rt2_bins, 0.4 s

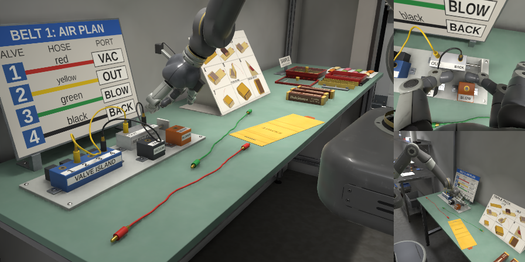R 721 -145 111, 59 9 -80, 16 -99 1, 23, tips 0 -24 158, 30 124 158, 0 22 160, -30 125 156. Camera 14 598 406, 57 -75 -34, -79 -61 1

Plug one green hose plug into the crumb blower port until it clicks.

0 112 134 129 120 159 94 217 128 128 128 128 128 128 128 128 128 128 128 128
